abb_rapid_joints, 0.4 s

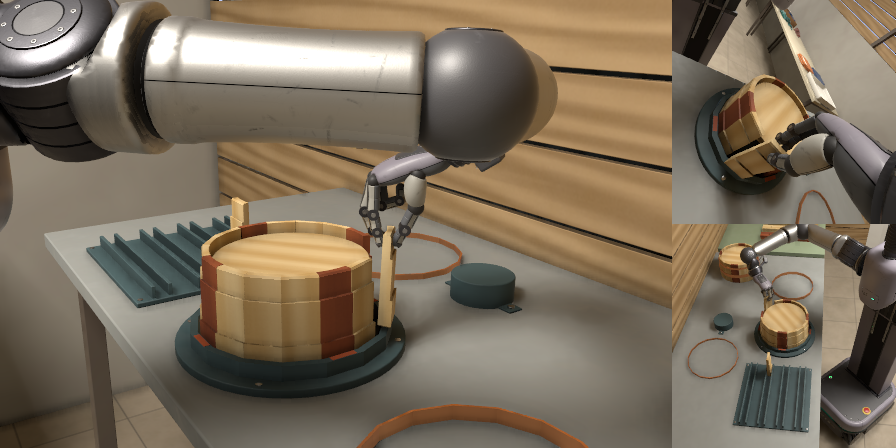R joints 129 92 46 92 -48 -85 -94, 371 -351 134, 1 10 -99, -1 99 10, 4, tips 13 30 105, 21 47 106, 5 47 105, -8 36 47. Torso joints 773. Base. Camera -383 -457 380, 93 21 -29, 22 -98 0
MoveAbsJ [128.8,92.1,45.8,92.3,-48.5,-85.1,-93.8], vmax, fine, tool0;
g_MoveTo 4.1;
Set_thumb [12.9,30.1,104.5];
Set_index [20.5,46.6,105.9];
Set_middle [5.5,47.0,105.4];
Set_ring [-8.2,35.7,46.8];
Set_torso [773.2];
Set_base [0.0,0.0,0.0];

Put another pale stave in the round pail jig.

MoveAbsJ [128.6,92.9,45.6,95.3,-48.4,-82.5,-92.0], vmax, fine, tool0;
g_MoveTo 0.0;
Set_thumb [14.5,42.2,100.5];
Set_index [19.0,40.2,103.6];
Set_middle [4.6,41.3,103.1];
Set_ring [-8.2,35.7,46.7];
Set_base [0.1,0.1,0.0];
